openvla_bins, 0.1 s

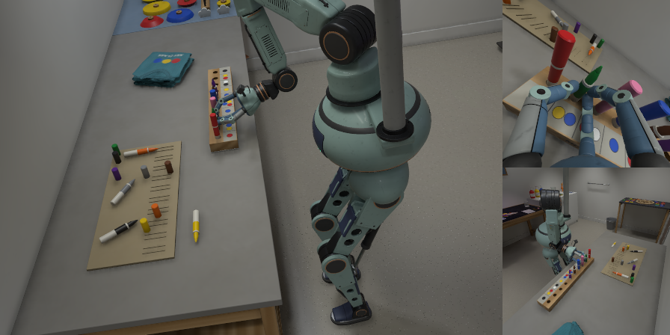R -109 -160 1567, -86 50 9, -26 -59 77, 11, tips 0 -21 146, 5 7 144, -8 7 143. Base. Camera 1720, -13 -76 -64

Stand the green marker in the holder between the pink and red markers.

128 128 128 128 128 128 0 128 127 128 128 129 128 127 129 128 128 128 128
